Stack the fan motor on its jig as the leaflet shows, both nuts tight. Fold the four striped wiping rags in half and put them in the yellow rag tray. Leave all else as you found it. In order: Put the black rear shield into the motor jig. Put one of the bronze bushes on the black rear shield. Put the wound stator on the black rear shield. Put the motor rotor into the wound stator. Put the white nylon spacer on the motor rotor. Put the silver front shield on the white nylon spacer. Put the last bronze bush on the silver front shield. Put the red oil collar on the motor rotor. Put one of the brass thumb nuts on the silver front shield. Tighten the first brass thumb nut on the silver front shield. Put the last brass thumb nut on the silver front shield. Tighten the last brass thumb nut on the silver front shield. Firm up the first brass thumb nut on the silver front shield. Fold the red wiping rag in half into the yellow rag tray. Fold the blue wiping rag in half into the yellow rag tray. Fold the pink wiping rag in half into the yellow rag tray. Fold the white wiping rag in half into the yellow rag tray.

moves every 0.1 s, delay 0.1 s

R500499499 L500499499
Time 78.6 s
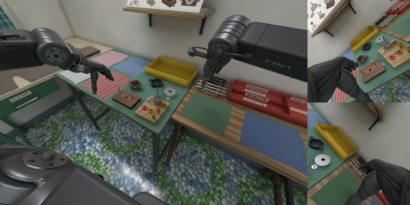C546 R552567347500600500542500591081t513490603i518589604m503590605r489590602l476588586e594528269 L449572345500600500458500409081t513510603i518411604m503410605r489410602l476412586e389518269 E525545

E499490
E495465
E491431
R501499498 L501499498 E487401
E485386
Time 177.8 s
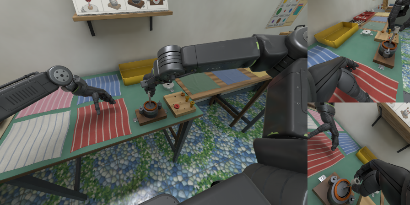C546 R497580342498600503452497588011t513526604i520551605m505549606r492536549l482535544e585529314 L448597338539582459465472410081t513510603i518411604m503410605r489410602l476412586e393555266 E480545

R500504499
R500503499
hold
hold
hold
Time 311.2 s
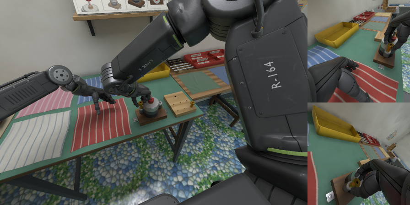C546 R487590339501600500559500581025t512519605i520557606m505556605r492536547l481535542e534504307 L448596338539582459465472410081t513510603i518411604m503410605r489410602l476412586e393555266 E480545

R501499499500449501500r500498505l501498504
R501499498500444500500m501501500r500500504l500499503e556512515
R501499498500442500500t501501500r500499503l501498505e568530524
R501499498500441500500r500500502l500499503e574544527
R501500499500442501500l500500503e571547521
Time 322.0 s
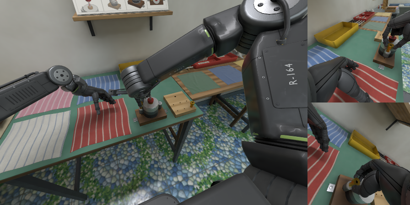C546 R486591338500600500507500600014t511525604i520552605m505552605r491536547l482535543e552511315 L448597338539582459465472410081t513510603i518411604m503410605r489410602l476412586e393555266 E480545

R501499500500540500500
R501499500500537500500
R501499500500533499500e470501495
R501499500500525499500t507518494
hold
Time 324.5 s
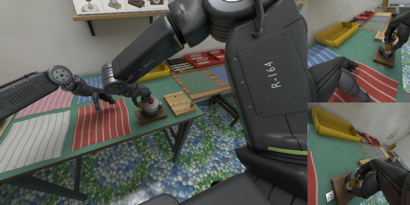C546 R487590339500600500559500581024t509520604i520556605m504558605r491536547l482535543e535505308 L448597338539582459465472410081t513510603i518411604m503410605r489410602l476412586e393555266 E480545

R500499499500449500500t501500500i500501500m501499500r500500502l500500501
R500499499500447500500t502500500r500499503l501498503e555517517
R500499498500446500500m501500500r500499506l500498504e565534524
R501499499500447501500t502500500r500499505l500499502
R501499500501453501500r500500503l500500501e557536516
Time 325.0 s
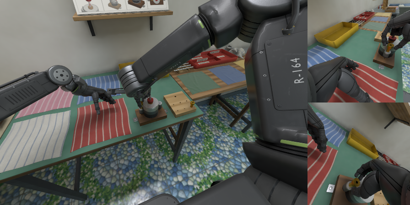C546 R486590338501600499499501600024t511521604i520557605m505557605r491535550l482533546e552507312 L448596338539582459465473410081t513510603i518411604m503410605r489410602l476412586e393555266 E480545

R501499500501461501500r500500502l500500501e546532511
R501499499501475501500r500500502
hold
Rl501500501
R500500499r500499501l501500501
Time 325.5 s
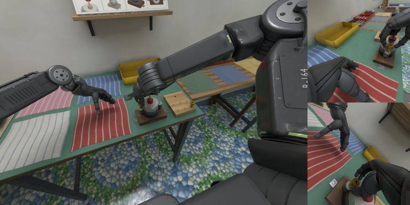C546 R486590339500600500453500588024t512521604i520557605m505557605r491534555l481533548e568517316 L448596338539583459465472410081t513510603i518411604m503410605r489410602l476412586e392555266 E480545

R500500499500499500500l501500501
Rl500500502
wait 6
R500500498
hold
hold
R500500499
hold
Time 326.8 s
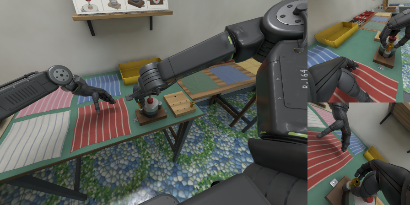C546 R486590338500600500452500588024t512521604i520557605m505557605r491533556l482533550e568518316 L448596338539582459465472410081t513510603i518411604m503410605r489410602l476412586e393555266 E480545

hold
Rt501505500i500494500m500495500
hold
Ri500494500m500495500
Rt500499500i499494500m500495500
Rt501506499i499496499m500497499
Rt502521493i498490496m500491496r500500498l501500498
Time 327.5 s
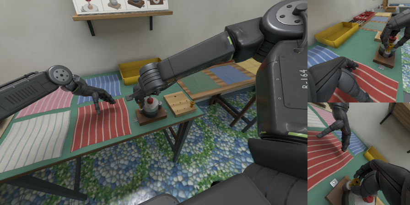C546 R486590338500600500452500588018t512522605i520552606m505552606r491533556l482533550e568518316 L448596338539582459465472410081t513510603i518411604m503410605r489410602l476412586e393555266 E480545

Rt504533485i497484493m499486492
Rt505536482i497482492m499484491r500500497
Rt506535482m499484491l501500498
Rt506534483i496482492m501485492r500500497
Ri494482492m502486493l500500498
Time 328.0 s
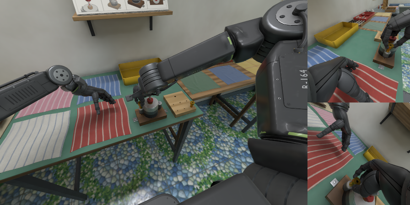C546 R486591338500600500452500587010t512526604i523550605m501549604r492533553l483533548e568518316 L448596338539583459465472410081t513510603i518411604m503410605r489410602l476412586e392555266 E480545

Rr500500498l500500498
Ri496480491r500500498l500500498
hold
Ri503478490m500488493r500500498l500501498
R499499499500504500500
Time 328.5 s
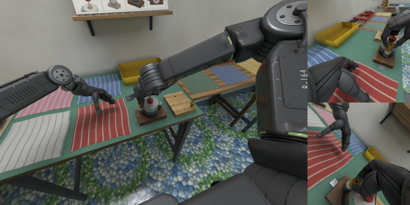C546 R486591338500600500452500588013t512525604i513553605m504549604r492533550l482533545e568518316 L448596338539582459465472410081t513510603i518411604m503410605r489410602l476412586e392555266 E480545

R499499499500510500500
R498498498500518500500
R499498498500525500500t503534483r500501499l500501499
R499499499500531500500
R499499499500534500500e467491501
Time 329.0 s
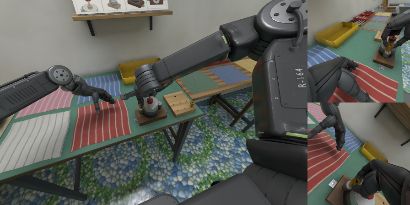C546 R486591338500600500469500595013t510526604i515553605m505550604r492533548l482534543e565517316 L448596338539583459465472410081t513510603i518411604m503410605r489410602l476412586e392555265 E480545

R499499498501533500500e463485497
R499498498501530500500t510533484i501479491m499487494r500501499e463480492
R499498498501522500500
R499498498501514500500t514532484e480488493
Ri495483493r499501500
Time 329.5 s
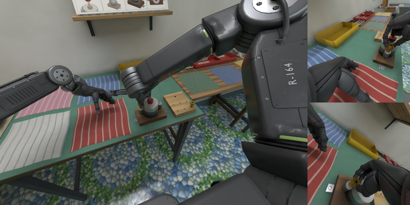C546 R487591338500600500507500600003t502532601i523549605m504547604r492535547l482535543e553512315 L448597338539583459465472410081t513510603i518411604m503410605r489410602l476412586e392555265 E480545

Rt514524487m500489493
Rt512517491i494482493m500486493r500501500
hold
Ri498480491m498485492
R497498496500503500500t512518490i499479491m500484491e493497499
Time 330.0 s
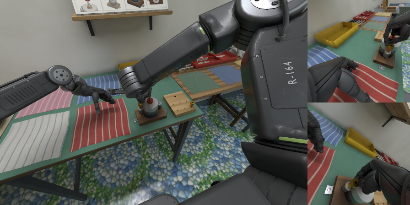C546 R487591339500600501511499599000t504543598i517548606m503547605r492536547l482535543e551510313 L448596338539582459465472410081t513510603i518411604m503410605r489410602l476412586e392555265 E480545

R497499496499509500500e484492495
R497498495499517500500t512518490m499483490e476489492
R497499495500525500500e467487488
R497498495500531500500e463489487
R497498494500534500500t512518489i496480490m498482490e463494490
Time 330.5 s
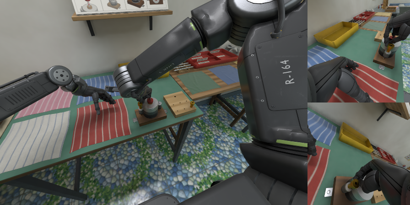C546 R487591339500600500529500596000t504545598i519546605m506547605r492536547l482535543e546507311 L448597337539582459465472410081t513510603i518411604m503410605r489410602l476412586e392555265 E480545

R497498494500533500500
R498498494500529500500e472501496
R497498493500522500500e477500495
R497498493500514500500
hold
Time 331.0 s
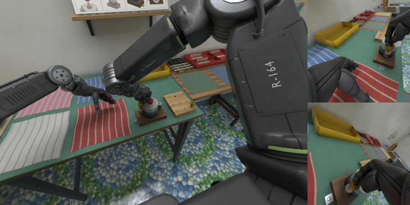C546 R487591339500600500563500578000t503546597i520542604m505548605r492536547l482535543e535505308 L448597337539582459465472410081t513510603i518411604m503410605r489410602l476412586e392555264 E480545

hold
hold
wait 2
Rt512514492i496486493m499482490
Rt510500500i499497497m500492495r500500502l500500501
Rt506482506i501509500m500504499r500499503l501498505
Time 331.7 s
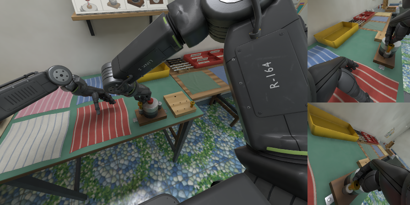C546 R487591339500600501566500575000t503547597i520542604m505549605r492536547l482535543e533505307 L448597337539582459465472410081t513510603i518411604m503410605r489410602l476412586e392554264 E480545

Rt504474507i500514501m500509500r500499505l501497505
Rt505469508i500515501m500508500l500498506
Rt507464508i499511500m499507500
Rt510461508i499504500m499507501r500500502
Rt513461507m499506501
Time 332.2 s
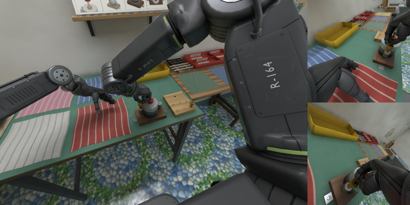C546 R487590339500600501566500575005t503540597i520559605m506556605r492535552l482532549e533505308 L448596338539583459465472410081t513510603i518411604m503410605r489410602l476412586e392555266 E480545

Rt519469503r500500502
Rt504501501i500499500m500501500
R502499499500500500500t498514500m500498500
Rt493518500m500497500r500499501
hold
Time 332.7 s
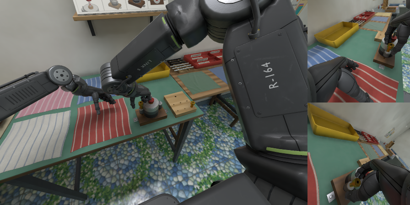C546 R486591338500600500566500575039t517509605i520559605m505561605r492535554l482532550e533505308 L448597338539582459465472410081t513510603i518411604m503410605r489410602l476412586e393555266 E480545

R501500499
hold
hold
R501499499
R501497499
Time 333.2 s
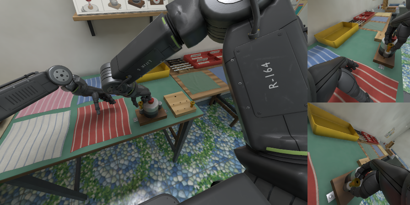C546 R486591338500600500566500575026t513520605i520559605m505558605r492534555l482532550e533505308 L448597338539582459465472410081t513510603i518411604m503410605r489410602l476412586e393555266 E480545

R501496499
R501494499
R501494500
R501493500
R501494500
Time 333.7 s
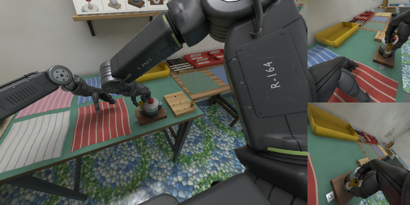C546 R486589338500600500566500575026t513520605i520559605m505558605r492534555l482532550e534505308 L448597338539582459465472410081t513510603i518411604m503410605r489410602l476412586e393555266 E480545

hold
hold
hold
hold
R500500499500493500500t500502500i500499500m500499500
R500501499500485500500t501507499i500497500m500496499r500500499l501501499
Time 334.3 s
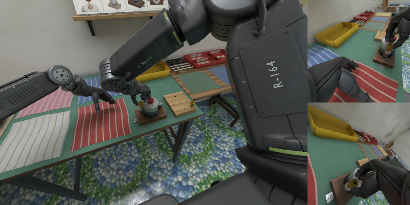C546 R486588339500600500566500575026t513520605i520559605m505558605r492534555l482532550e534504307 L448597338539582459465472410081t513510603i518411604m503410605r489410602l476412586e393555266 E480545

R500502499500479500500t500503500i500499500m500498500r499500500l501500500
R500502499500477500500t500499500m500501500
R500502499500476500500m500502500r500500501
R500502499500476500500t500498500
R500502499500476500500
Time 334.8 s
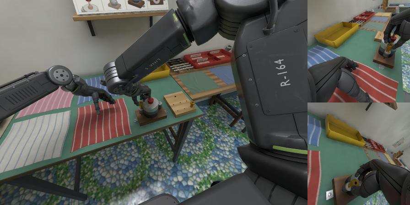C546 R486589339500600500546500589023t513522604i520557605m505557605r491533555l482533550e538504308 L448597338539582459465472410081t513510603i518411604m503410605r489410602l476412586e393555266 E480545

R501502499500476501500e517499501
R501503499500476500500
R501503499500475500500e523506506
R500502499500475500500e527513512
R500502499500477501500e530518515
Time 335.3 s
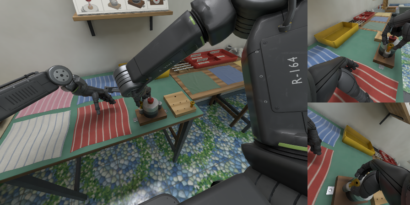C546 R486590339501600500515500599024t513521604i520557605m505558605r492534556l482532550e545503309 L448597338539582459465472410081t513510603i518411604m503410605r489410602l476412586e393555266 E480545

R501501499500483501500
hold
hold
hold
hold
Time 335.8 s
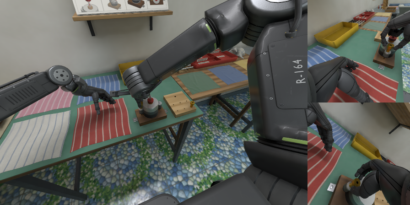C546 R486591338500600500493500600024t513521604i520557605m505558605r492534556l482532550e553508312 L448597338539582459465472410081t513510603i518411604m503410605r489410602l476412586e393555266 E480545

hold
Rt500503500i500497500m500498500
Rt500505500i500495500m500496500
Rm500496500
Rt500499500i500495500m500496500
Ri500495500m500496500
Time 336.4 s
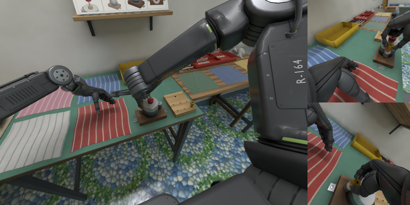C546 R486591338500600500493500600018t513523605i520553605m505554605r492534556l482532550e553508312 L448597338539582459465472410081t513510603i518411604m503410605r489410602l476412586e393555266 E480545

Ri500495500m500501500
R501500499t500505499i500498499m500499499
Rt501515496i499494497m500495497r500500498l500501499
Rt501520494i498492497m500491497l500500498
Rt501515496i499493498m500493498r500500497l501500498
Rt501516495i498492497m500492497l501500498
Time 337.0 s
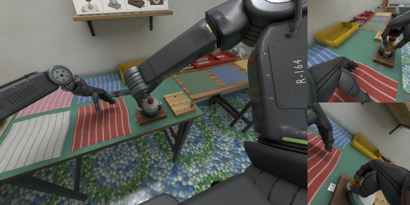C546 R486591338500600500493500600014t514525604i520550605m505553605r492534554l482533549e553508312 L448597338539582459465472410081t513510603i518411604m503410605r489410602l476412586e393555266 E480545

Rt500516495r500500498l501500498
Rr500500498l500500498
Ri499492497r500500498l500500498
hold
Rr500500498l500500498
hold
R501499499500501500500
R501499499500505500500r500501498l500501499
R501499499500510500500
R501500499500516500500
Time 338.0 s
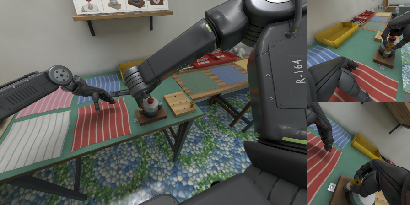C546 R486591338500600500495500600014t514524604i520550605m506552605r492533549l482533544e553508312 L448597338539582459465472410081t513510603i518411604m503410605r489410602l476412586e393555266 E480545

R501500499500520500500
R501499499500521500500t500518494m499492496r499501499l500501499
R501499499500519500500t502519493m499491496
R502499499500513500500t503520493i498492497m499490496
Rt505522492i498491497m499488495r500501499
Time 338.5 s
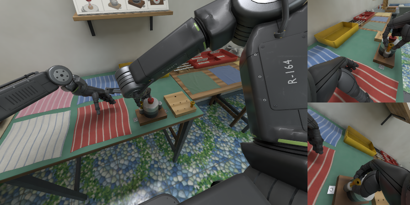C546 R486591338500600500518500598014t511525604i520549605m506553605r492535547l482535543e547508312 L448597338539582459465472410081t513510603i518411604m503410605r489410602l476412586e393555266 E480545

Rt505523491i498490496m499487494
hold
Rr500501500
hold
R502499500500501500500
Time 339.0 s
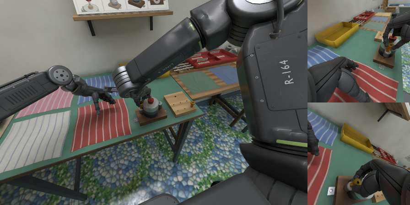C546 R486591338500600500524500597013t512526604i520549605m506553605r492536547l482535543e546508312 L448597338539582459465472410081t513510603i518411604m503410605r489410602l476412586e393555266 E480545

R502499500500505500500e492496496
R502499500500509500500e485492492
R502499499501515500500
R502499499501518500500
R502499499500519500500
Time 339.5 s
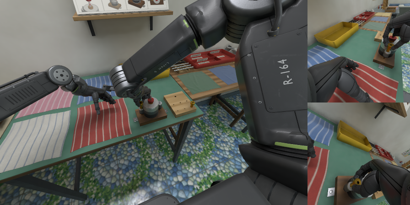C546 R486591338500600500534500594013t512526604i520549605m506553605r492536547l482535543e543506310 L448597338539582459465472410081t513510603i518411604m503410605r489410602l476412586e393555266 E480545

R502499499500517500500
R503499499500512500500t505522491
hold
hold
R502499499
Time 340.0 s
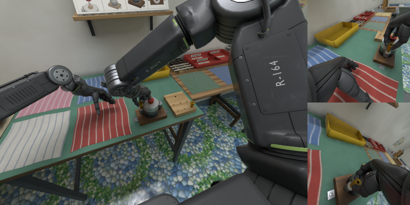C546 R486591338500600500550500587013t512526604i520549605m506553605r492536547l482535543e538506310 L448597338539582459465472410081t513510603i518411604m503410605r489410602l476412586e393555265 E480545

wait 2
Rt504517494i498493498m499489496
Rt501506499i499498500m500496499
Rt500499500i500501500m500501500
Rt500499500
Rt500499499i500502499m500502499
Rt500498500i500502500m500502500
Rt500496500i500504500m500504500
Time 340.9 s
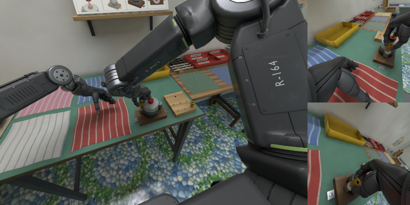C546 R486591339500600500550500586017t512523604i520551605m506555605r492536547l482535543e538506310 L448597338539582459465472410081t513510603i518411604m503410605r489410602l476412586e393555266 E480545

Rm500502500
Rt500498500
Ri500503500r500500501l500498502
Ri500503500r500498505l500498504
R501497499r500499504l500499503
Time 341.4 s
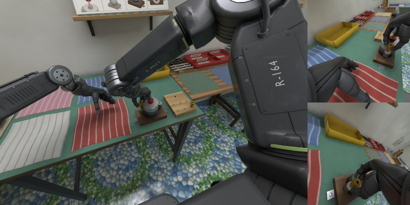C546 R486591339500600500550500586024t512520604i520556605m506558605r492536547l482534544e538506310 L448597338539582459465472410081t513510603i518411604m503410605r489410602l476412586e393555266 E480545

R501494499r500498506l501500502
R501491499500497500500i499501500l500501503
R501489499500494500500r500499504
R501490499500489500500r500500502e509494496
R501491499500486500500m500501501l500500501e509491493
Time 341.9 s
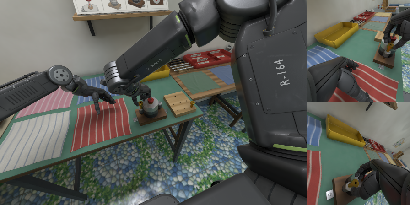C546 R486588339500600500548500588026t512520604i520558605m506558605r492534554l482534548e539505309 L448597338539582459465472410081t513510603i518411604m503410605r489410602l476412586e393555266 E480545

R501492499500483500500l501499502e511491493
R502493498500482500500
R502493498500481500500l501500501
R502494498500481500500
R501494498500481500500
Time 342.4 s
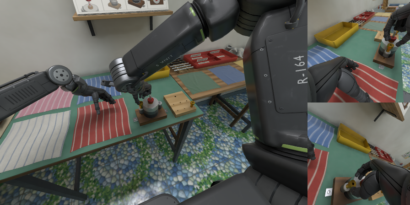C546 R486585338500600500526500597026t512520604i519558605m506559606r492534555l482533550e544502307 L448596338539582459465472410081t513510603i518411604m503410605r489410602l476412586e393555266 E480545

R501494498500481500500
R501495499500484500500l500499500
R501496499500487500500
hold
hold
